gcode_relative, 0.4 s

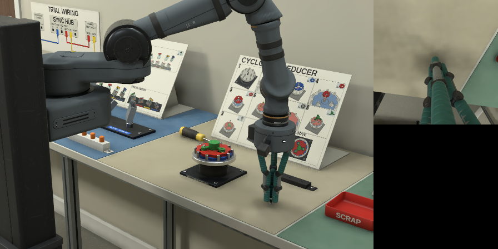R 444 -342 23, 0 0 -100, 87 -49 0, 8. Base. Camera -650 -1079 655, 69 65 -32, 69 -72 1

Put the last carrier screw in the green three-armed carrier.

G91 G1 X-0.2 Y0.2 Z13.3 A0.0 B0.0 C0.0 S0.0
